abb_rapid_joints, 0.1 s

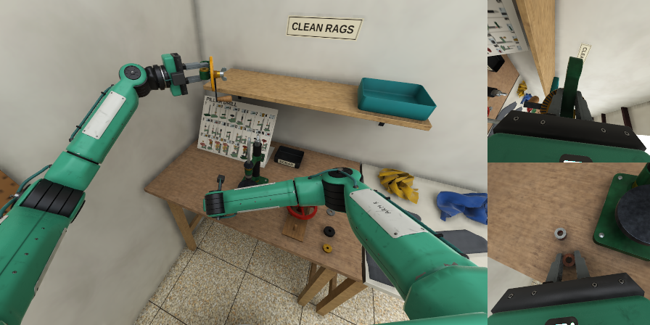R joints 68 10 -103 87 -149 72 93, 624 53 16, 57 1 -82, 2 -100 0, 23. L joints 69 25 -41 72 114 -46 42, 803 63 500, 38 -92 0, 1 0 100, 24. Torso joints 675. Head -5 42. Camera 141 -6 692, 74 -6 -67, -9 -100 0
T_ROB_R: MoveAbsJ [68.0,9.6,-102.7,86.7,-148.8,71.6,93.2], vmax, fine, tool0;
T_ROB_R: g_MoveTo 23.0;
T_ROB_L: MoveAbsJ [69.3,24.5,-41.1,71.6,114.0,-46.0,41.7], vmax, fine, tool0;
T_ROB_L: g_MoveTo 23.9;
Set_torso [675.1];
Set_head [-4.9,42.1];

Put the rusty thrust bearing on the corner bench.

T_ROB_R: MoveAbsJ [67.3,9.3,-103.0,85.4,-149.2,70.7,93.0], vmax, fine, tool0;
T_ROB_R: g_MoveTo 45.0;
T_ROB_L: MoveAbsJ [69.2,24.4,-40.8,71.4,114.3,-45.8,41.7], vmax, fine, tool0;
T_ROB_L: g_MoveTo 0.0;
